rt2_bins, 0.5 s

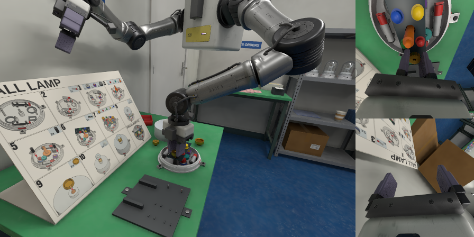R 661 185 402, 34 55 -76, -24 83 50, 94. L 386 354 71, 0 0 -100, -36 93 0, 24. Base. Camera 655 778 380, -50 -79 -36, -86 51 7

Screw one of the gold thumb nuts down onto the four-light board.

0 128 128 128 128 128 128 0 127 127 127 128 129 136 205 128 128 128
